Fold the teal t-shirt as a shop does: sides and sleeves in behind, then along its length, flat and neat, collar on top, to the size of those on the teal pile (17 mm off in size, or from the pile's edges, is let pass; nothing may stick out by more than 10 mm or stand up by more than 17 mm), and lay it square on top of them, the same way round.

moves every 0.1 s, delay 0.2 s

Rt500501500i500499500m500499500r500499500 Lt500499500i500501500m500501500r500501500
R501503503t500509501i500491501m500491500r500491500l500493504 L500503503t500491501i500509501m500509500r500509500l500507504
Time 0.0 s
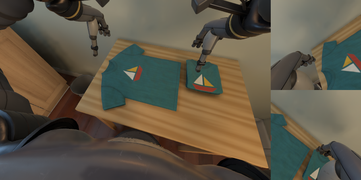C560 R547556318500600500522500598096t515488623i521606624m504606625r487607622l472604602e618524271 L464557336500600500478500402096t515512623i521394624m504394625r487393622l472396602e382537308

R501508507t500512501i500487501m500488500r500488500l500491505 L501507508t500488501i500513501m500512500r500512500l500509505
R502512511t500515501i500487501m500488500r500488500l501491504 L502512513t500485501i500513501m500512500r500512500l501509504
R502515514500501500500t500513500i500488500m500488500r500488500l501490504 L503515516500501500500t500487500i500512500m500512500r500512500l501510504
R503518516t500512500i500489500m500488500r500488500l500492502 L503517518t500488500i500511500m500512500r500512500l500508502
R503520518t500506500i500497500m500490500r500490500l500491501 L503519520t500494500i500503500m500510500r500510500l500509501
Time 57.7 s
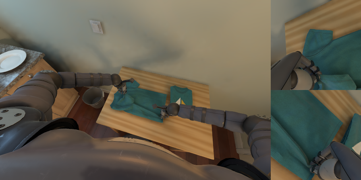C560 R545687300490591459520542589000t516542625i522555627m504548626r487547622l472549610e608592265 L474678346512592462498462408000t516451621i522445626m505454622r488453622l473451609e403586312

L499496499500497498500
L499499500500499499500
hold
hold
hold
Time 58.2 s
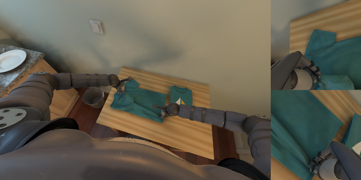C560 R545686300490591459520542589000t516542625i522555627m504548626r487547622l472549610e608592265 L473675345519591464504462407000t516451621i522445626m505454622r488453622l473451609e399586309

L501502500500502501500
L502505501500504503500
L503508502500506504500
L503510503499507505500
L504511503499508505500
L504511503499508505500
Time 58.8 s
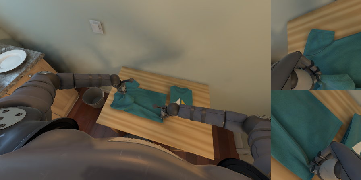C560 R545686300490591459520542589000t516542625i522555627m504548626r487547622l472549610e608592265 L474678345512592462499462407000t516451621i522445626m505454622r488453622l473451609e401587311

L504511502499508506500
L503510502500507505500
L503509502500506504500
L502507501500505503500
L502504501500503502500
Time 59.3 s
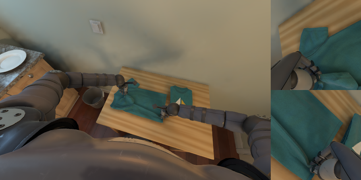C560 R545686300490591459520542589000t516542625i522555627m504548626r487547622l472549610e608592265 L475684347498592460490460409000t516451621i522445626m505454622r488453622l473451609e409589314

L500501500
hold
hold
R500500500501500499500i497473487 L500500500501500500500t504473483i497525488
R500499500503500499500t503528485i498483492m501496496r499506501l499505500 L500500501502500500500t502484491i498515493m500497500r499494501l498494501
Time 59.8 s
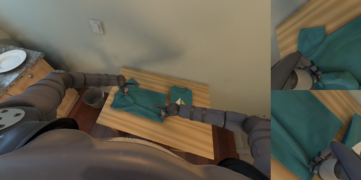C560 R545686300490591459520542589000t516542625i522555627m504548626r487547622l472549610e608592265 L476685347494592460488460409000t516451621i522445626m505454622r488453622l473451609e412589314

R500499500504500499500t500501497i499504499m500513501r500514501l498517501 L500500501503501499500t500509502i499498498m499484503r499487501l498486501
R500500501504500499500t499481499i499510498m500521499r500522500l499524500 L500499501504501499500t499527504i499486500m499479503r499478500l499480500
R500500501504500499500t498476501i499516499l501517499 L501499501504500499500t499532505i499483499r500483500l501483499
R500499501504500499500t499479501i500515499m501514499r501509499l501509499 L501499502503500500500t499523502m500487501r501491499l501491499
R501499502504500499500t500492500i500508500m500506500r500505499l501504499 L501500503503501500500t500508500i500495499r501495499l501494499
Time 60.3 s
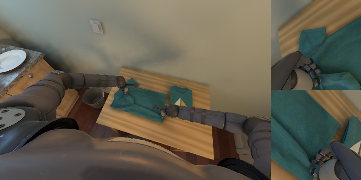C560 R545686301492593464521537591005t516540623i521559626m504560626r487561623l470565610e608593264 L476685348495593464487464408004t516459622i522439626m504440624r487439622l471437610e411590314

R501499503504500500500t500499500i500502500 L501500503504501499500t500500499e500498502
R501500504504500499500r500502500 L501500503504501499500t500499500m500499500
R501500505504500499500 L501499505504501499500t500499500
R501499506505500499500 L502499506505501499500
R502499507505500499500 L502499506505501499500
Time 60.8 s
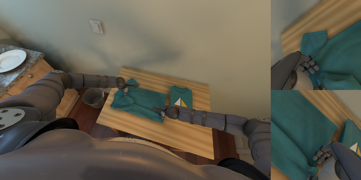C560 R546686303494596472521529593037t515521624i521573625m504572625r487573621l472575609e608594263 L476685350495596471485471406037t515479624i521427625m504428625r488428621l472425609e410589314

R502499509504500499500 L503499507504501499500
R502499511504500499500 L503499508504501500500
R503499512505500499500 L503499509505501500500
R503499511505500499500 L503499509505501499500
R503498512504500499500 L503498510504501499500
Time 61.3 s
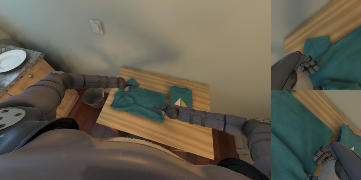C560 R547686308496598480521521595037t515521624i521573625m504572625r488573622l472575609e608594262 L478684354496598479483479404036t515479624i521427625m504428625r488427621l472425609e411590314

R503497514504500499500 L503496511504502499500
R504495517504500499500e499497506 L504493514504502499500
R504494518504500499500e499496507 L504492515504501499500
R504494518504500499500e499496506 L505492515504501499500
R505493519504500499500 L505493515504502499500
